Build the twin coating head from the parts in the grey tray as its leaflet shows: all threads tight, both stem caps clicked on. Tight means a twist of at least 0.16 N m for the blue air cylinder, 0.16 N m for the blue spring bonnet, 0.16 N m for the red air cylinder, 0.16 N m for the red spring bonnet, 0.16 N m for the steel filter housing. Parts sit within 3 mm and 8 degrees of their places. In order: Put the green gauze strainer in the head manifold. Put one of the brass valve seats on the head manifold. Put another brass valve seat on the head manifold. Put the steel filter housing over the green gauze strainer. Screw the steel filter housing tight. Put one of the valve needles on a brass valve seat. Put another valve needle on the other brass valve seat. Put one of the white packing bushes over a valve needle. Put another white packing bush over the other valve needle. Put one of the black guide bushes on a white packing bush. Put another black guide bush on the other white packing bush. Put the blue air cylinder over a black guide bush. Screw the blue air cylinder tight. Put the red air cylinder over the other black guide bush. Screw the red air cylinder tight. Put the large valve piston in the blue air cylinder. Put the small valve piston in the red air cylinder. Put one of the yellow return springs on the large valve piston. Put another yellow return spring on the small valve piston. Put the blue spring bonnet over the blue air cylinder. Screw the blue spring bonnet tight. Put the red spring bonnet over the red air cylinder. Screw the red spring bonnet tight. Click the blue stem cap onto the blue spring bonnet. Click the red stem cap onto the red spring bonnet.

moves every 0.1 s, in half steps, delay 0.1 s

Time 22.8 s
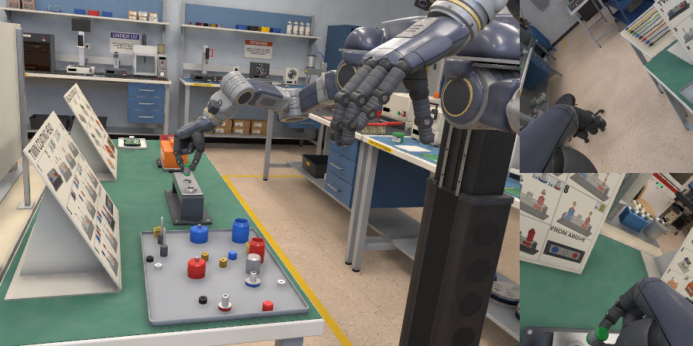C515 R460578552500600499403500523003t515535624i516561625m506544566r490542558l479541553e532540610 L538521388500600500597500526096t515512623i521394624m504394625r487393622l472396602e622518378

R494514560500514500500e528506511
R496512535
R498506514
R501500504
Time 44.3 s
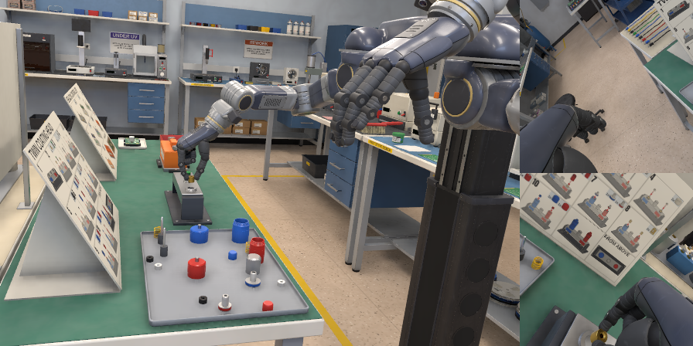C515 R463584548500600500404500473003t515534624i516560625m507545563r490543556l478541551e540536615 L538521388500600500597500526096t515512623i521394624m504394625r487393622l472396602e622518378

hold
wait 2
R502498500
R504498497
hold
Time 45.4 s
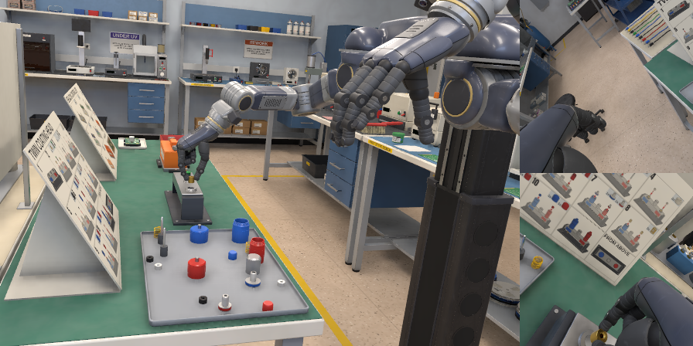C515 R463584548500600500404500473003t515534624i516560625m507545563r490543556l478541551e540536615 L538521388500600500597500526096t515512623i521394624m504394625r487393622l472396602e622518378

R503518504
R502514502
R500510502
hold
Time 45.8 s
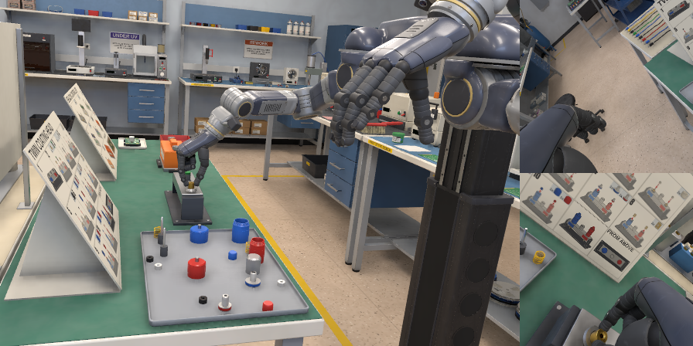C515 R463588548500600500404500473003t515534624i516560625m507545563r490543556l478541551e541539615 L538521388500600500597500526096t515512623i521394624m504394625r487393622l472396602e622518378

hold
hold
R502500500t501505499i501496499
Rt500501500i500500501
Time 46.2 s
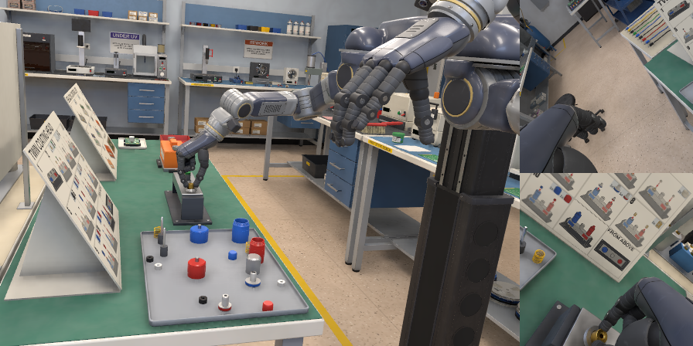C515 R463589549500600500404500473003t515534624i516559625m507545563r490543556l478541551e541539614 L538521388500600500597500526096t515512623i521394624m504394625r487393622l472396602e622518378

Rt500499500i500502500
Rt500498500i499503500
Rt500496500i499503499
hold
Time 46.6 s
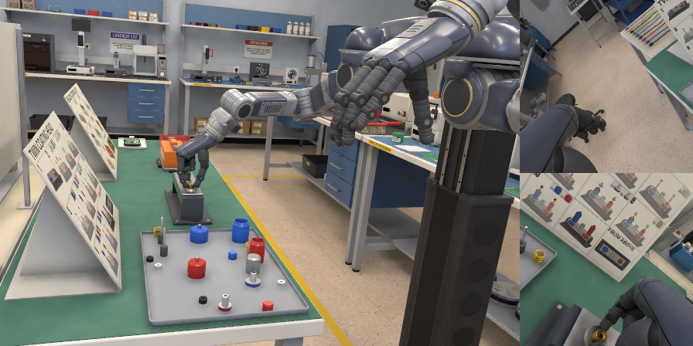C515 R463589548500600500404500473007t515532624i515562626m507545563r490543556l478541551e541539614 L538521388500600500597500526096t515512623i521394624m504394625r487393622l472396602e622518378

Ri500502500m500500502r500499502l500499501
Rt500499500m500499507r500497503l501497503
R502492502t500499500i500501500m499499505r500498506l500498505
R502480502m499498505r500499504
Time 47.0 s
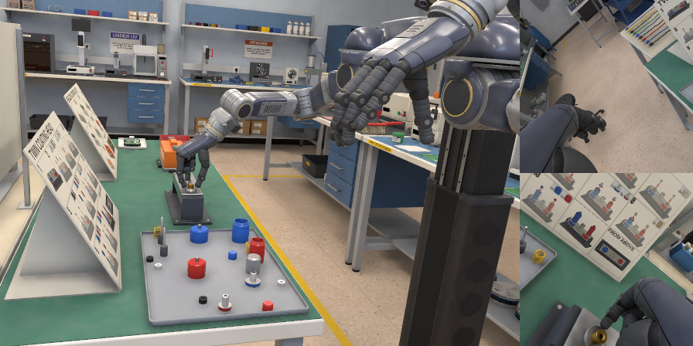C515 R463589548500600500404500473010t515529624i515565625m507544567r490540558l479539553e541539614 L538521388500600500597500526096t515512623i521394624m504394625r487393622l472396602e622518378

R502472502m500499504r500500503l500500502
R502470502r500500502l501500502
R502476500m500500502r500500502e492482503
Rm500500502r500500502
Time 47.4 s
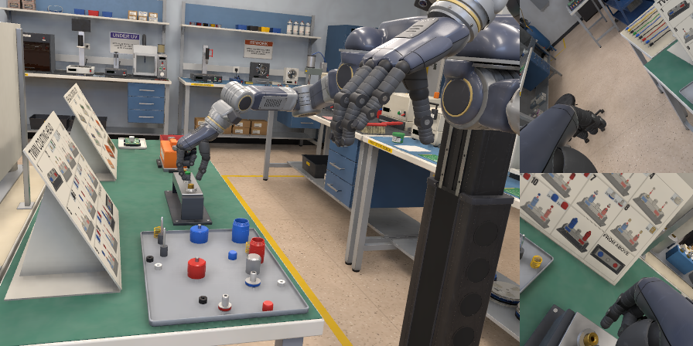C515 R463583549500600500404500473010t515529624i515565625m507542571r490540563l479539557e540537615 L538521388500600500597500526096t515512623i521394624m504394625r487393622l472396602e622518378

Rr500500502l500500502
Rm500501502r500500502
hold
Rt500499500i500502500
Rt500490502i500512503m499501512
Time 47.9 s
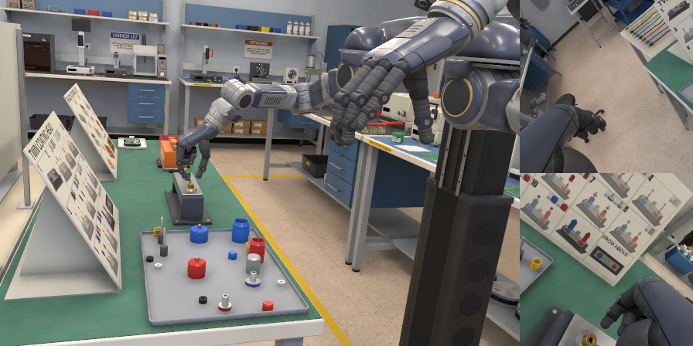C515 R463583548500600500404500473011t515529624i515565625m507543574r490540565l479539559e540535615 L538521388500600500597500526096t515512623i521394624m504394625r487393622l472396602e622518378

Rt500476502i502525502m498513534
Rt500466499i506532499m497543547
Rt500470497i504526497m498557537l500500501
Ri506516497m502543517
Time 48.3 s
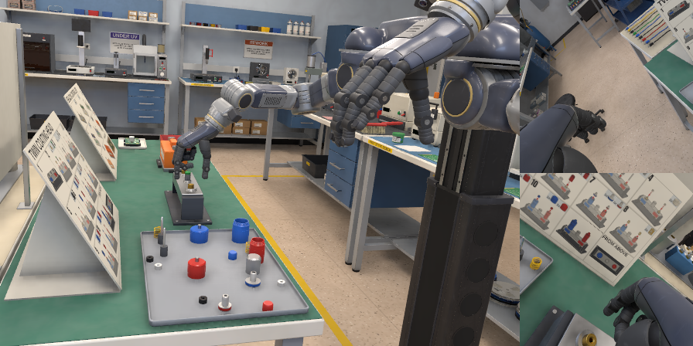C515 R463583548500600500404500473053t515506627i517590628m505557610r490540566l479539559e540535615 L538521388500600500597500526096t515512623i521394624m504394625r487393622l472396602e622518378

Rt500492498m503526501
hold
hold
hold
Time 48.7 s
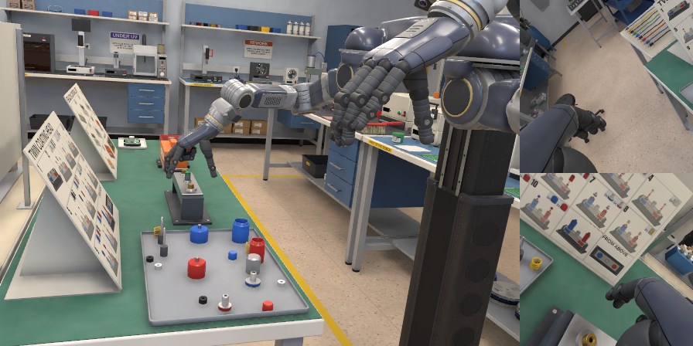C515 R463583548500600500404500473096t515488623i523606624m506605625r490540566l478539560e540535615 L538521388500600500597500526096t515512623i521394624m504394625r487393622l472396602e622518378

R507498491t500508501i500488501m500490500
R515498479t500512501i500484501m500487500
R525500457t500514501i500486501m500487501
R536502439t500513500i500488500m500487500
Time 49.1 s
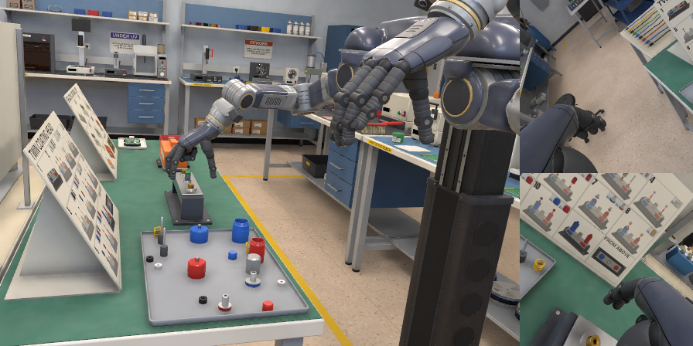C515 R464582546500600500404500473086t515495624i523595625m507598625r490540566l478539560e539536615 L538521388500600500597500526096t515512623i521394624m504394625r487393622l472396602e622518378

R544502425t500513500i500488500m500488500e461516474
R549502417t500513500i500489500m500488500e452520466
R550504412t500512500i500495500m500489500e444522457
R550506412t500503500i500495500m500495500e439522450
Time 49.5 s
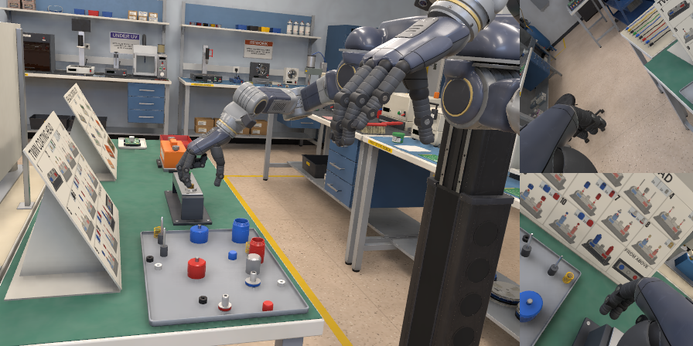C515 R473583531500600500404500473055t515512624i523580626m507582625r490540566l478539560e531540609 L538521388500600500597500526096t515512623i521394624m504394625r487393622l472396602e622518378

R550504414t500502500m500496500e437524440
R550506414t500499500i500499500m500499500e439526429
R550508414t500505499i500498499m500497499r500500499l501500499e440524421
R550510414t500503500i500499500m500499500r500500501l501500500e444524412
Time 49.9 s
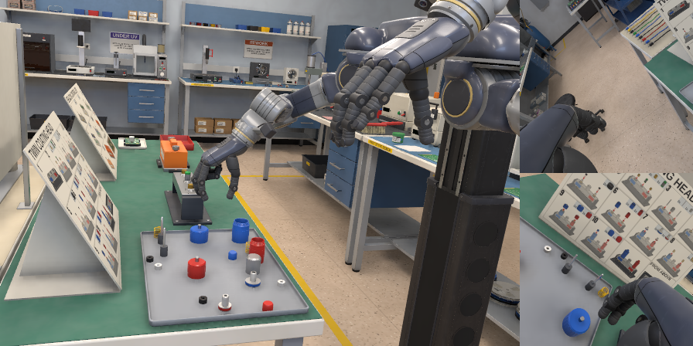C515 R483584511500600500404500474044t515516624i523575626m506576625r490540566l478539560e518545596 L538521388500600500597500526096t515512623i521394624m504394625r487393622l472396602e622518378

R550512414i500498500m500498500r500501500e451526405
R548512415t500506500i500496500m500497500r500501498l500501498e459524402
R549516417t500500501i501500500m500500501r499500500l500501500e468522398
R549520419t500499500m500501500r500500501e479520400
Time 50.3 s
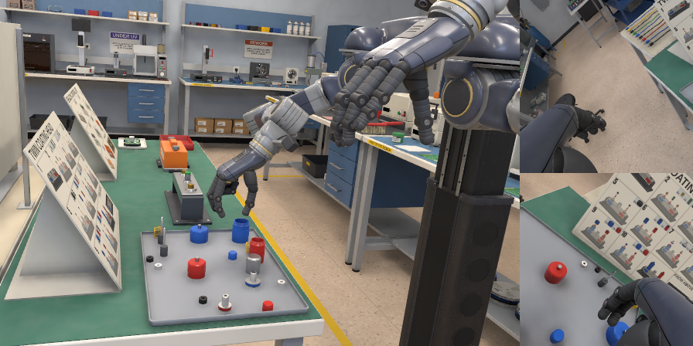C515 R494587492500600500404500473038t515521624i523573625m506573625r490541565l479539559e507550576 L538521388500600500597500526096t515512623i521394624m504394625r487393622l472396602e622518378

R544524427i500502500l500499501e489518411
R538526439e497516425
R527522457
R516518477
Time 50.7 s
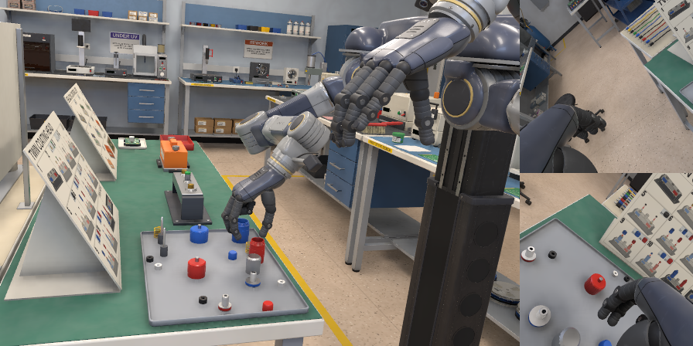C515 R503592476500600500404500473040t515520624i524574625m506574625r490541566l479539560e504554556 L538521387500600500597500526096t515512623i521394624m504394625r487393622l472396602e622518378

R507510493
hold
hold
hold
